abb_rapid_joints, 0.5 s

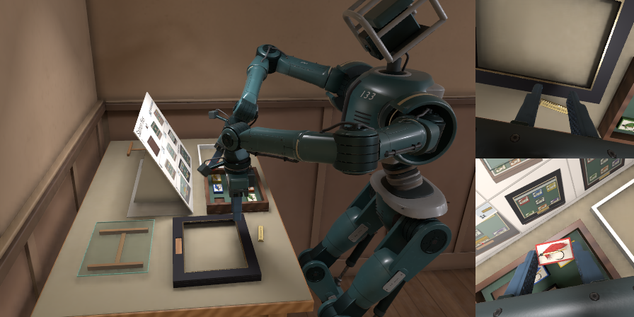R joints 107 25 -118 102 -109 71 102, 534 -124 89, 45 -17 -88, -36 -93 0, 49. L joints 99 40 -105 92 -83 81 50, 500 200 87, 0 0 -100, -1 -100 0, 36. Torso joints 351. Base. Camera 619 1137 648, -12 -91 -40, -99 12 2
T_ROB_R: MoveAbsJ [106.9,25.0,-117.7,101.5,-108.6,71.2,102.4], vmax, fine, tool0;
T_ROB_R: g_MoveTo 48.6;
T_ROB_L: MoveAbsJ [99.4,40.5,-105.3,92.2,-82.8,80.6,49.8], vmax, fine, tool0;
T_ROB_L: g_MoveTo 35.8;
Set_torso [350.9];
Set_base [0.0,0.0,0.0];

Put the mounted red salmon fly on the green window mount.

T_ROB_R: MoveAbsJ [102.7,11.5,-113.8,95.9,-109.8,66.7,94.1], vmax, fine, tool0;
T_ROB_R: g_MoveTo 38.9;
Set_base [0.0,-0.2,0.0];
